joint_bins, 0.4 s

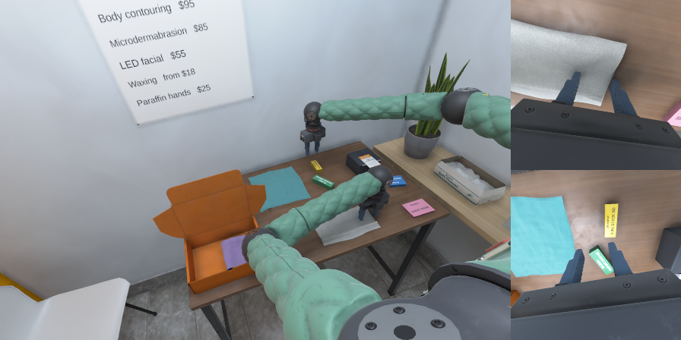R joints 75 33 -88 76 79 -81 41, 924 -196 142, 0 0 -100, 4 -100 0, 42. L joints 50 5 -84 95 50 -96 79, 562 -237 19, 0 3 -100, -13 -99 -3, 51. Torso joints 811. Base. Camera 100 354 856, 74 -22 -64, -38 -92 -12

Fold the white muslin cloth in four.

128 128 128 128 128 128 128 97 127 128 127 126 127 130 127 118 128 128 128 128
